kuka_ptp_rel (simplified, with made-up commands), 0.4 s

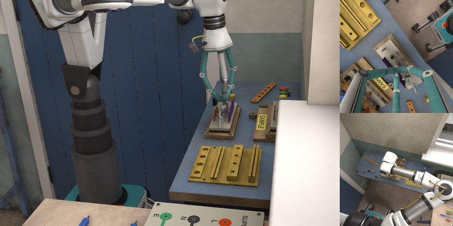R joints 117 47 -112 133 91 -75 -29, 492 -134 89, 9 1 -100, -38 92 -2, 3, tips 0 -6 199, 7 4 201, -8 5 201. Torso joints 280. Base. Camera 668 -1287 569, -25 88 -41, 97 25 -7

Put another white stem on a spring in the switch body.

PTP_REL {A1 -0.35, A2 0.18, A3 -0.11, A4 -0.10, A5 -0.26, A6 0.32, A7 -0.24}
GRIP(0.0)
